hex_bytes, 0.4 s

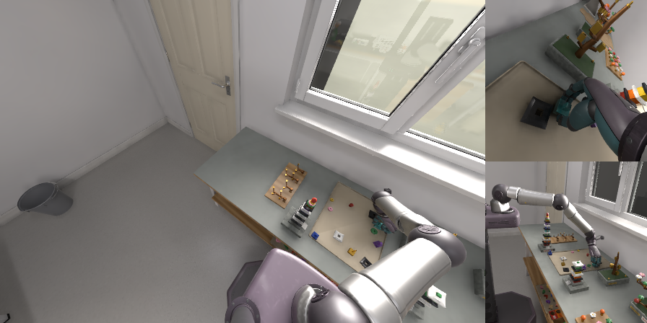R 742 912 248, 0 100 0, 78 0 -63, 29, tips 15 24 125, 24 67 126, 6 68 125, -10 40 66, -22 39 60. Base. Camera 933, 0 80 60, 100 0 0

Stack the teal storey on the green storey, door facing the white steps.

80180C7F7800800800DF581790C7C67F67C17E57FA7B97E78018017DD7FF8087D8800800800
